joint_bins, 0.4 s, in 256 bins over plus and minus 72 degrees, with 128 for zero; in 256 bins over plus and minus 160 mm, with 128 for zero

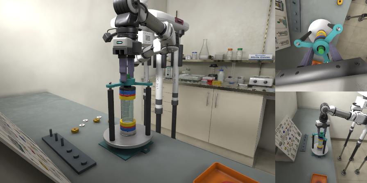R joints -81 103 80 78 79 102 71, 683 375 240, 1 -1 -100, -94 -33 0, 48. Torso joints 676. Base. Camera 1073 735 302, -76 -62 -20, -63 78 0

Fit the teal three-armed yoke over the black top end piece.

128 128 128 128 128 128 129 92 128 128 128 128
